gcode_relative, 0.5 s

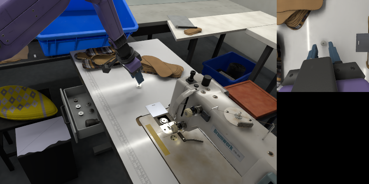R 607 -234 152, 38 -28 -88, -60 -80 0, 35. Camera -45 -399 644, 74 17 -65, 30 -95 10

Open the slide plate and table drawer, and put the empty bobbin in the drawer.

G91 G1 X12.5 Y-10.8 Z-33.6
